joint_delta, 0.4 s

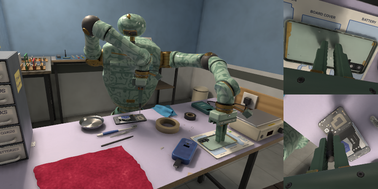R joints 148 -3 -123 96 -68 70 156, 479 40 97, 1 -1 -100, 99 -17 1, 11. L joints 121 36 -121 57 -95 82 17, 707 358 24, 12 2 -99, 40 -92 3, 12. Torso joints 140. Base. Camera 1282 -34 419, -94 9 -34, 8 100 5

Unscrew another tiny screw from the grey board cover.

R501501500501500500500489 L514499499500499516492500 B500500500
